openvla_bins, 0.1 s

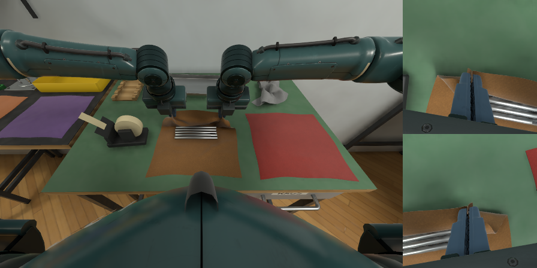R 71 -68 487, 0 32 95, 100 0 0, 2. L -99 -72 490, 0 31 95, 100 0 0, 2. Base. Head 0 50. Camera 1225, 0 -64 -77

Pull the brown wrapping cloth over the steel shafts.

128 128 128 128 128 128 4 128 128 128 128 128 128 3 128 128 128 128 128
